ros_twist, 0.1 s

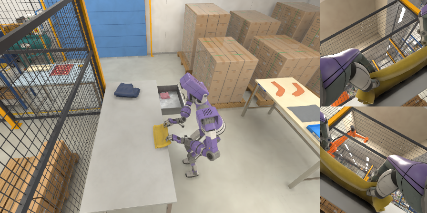R 378 -89 852, 84 20 -51, 50 11 86, 5, tips 15 30 126, 26 49 125, 5 51 126, -12 48 122. L 375 89 852, 84 -18 -51, -50 11 -86, 6, tips 16 -37 124, 22 -58 125, 4 -58 125, -12 -53 122. Base. Camera 565 1112 2262, -8 -73 -68, -99 10 1

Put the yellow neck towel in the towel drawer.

right_twist: {linear: {x: 0.030, y: 0.000, z: 0.058}, angular: {x: -0.07, y: 0.27, z: -0.04}}
right_gripper: {position: 0.000}
right_thumb: {thumb_x: 0.000, thumb_y: 0.000, thumb_z: 0.000}
right_index: {index_x: 0.000, index_y: 0.000, index_z: 0.000}
right_middle: {middle_x: 0.000, middle_y: 0.000, middle_z: 0.000}
right_ring: {ring_x: 0.000, ring_y: 0.000, ring_z: 0.000}
left_twist: {linear: {x: 0.031, y: 0.001, z: 0.052}, angular: {x: 0.03, y: 0.31, z: 0.04}}
left_gripper: {position: 0.000}
left_thumb: {thumb_x: 0.000, thumb_y: 0.000, thumb_z: 0.000}
left_index: {index_x: 0.000, index_y: 0.000, index_z: 0.000}
left_middle: {middle_x: 0.000, middle_y: 0.000, middle_z: 0.000}
left_ring: {ring_x: 0.000, ring_y: 0.000, ring_z: 0.000}
cmd_vel: {linear: {x: 0.000, y: 0.000}, angular: {z: 0.00}}
